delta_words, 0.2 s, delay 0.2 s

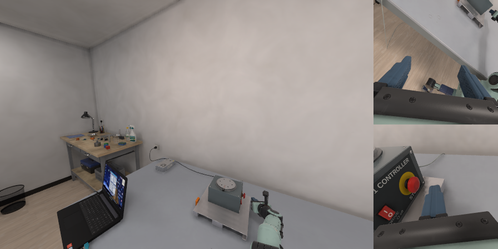R 443 635 730, 8 34 94, 100 0 -8, 0. L -353 513 86, 41 61 68, 91 -35 -23, 94. Camera 726, 0 17 99, 100 0 0

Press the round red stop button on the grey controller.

R right 44 up 50 near 80 tipaway 0 open 40 L right 0
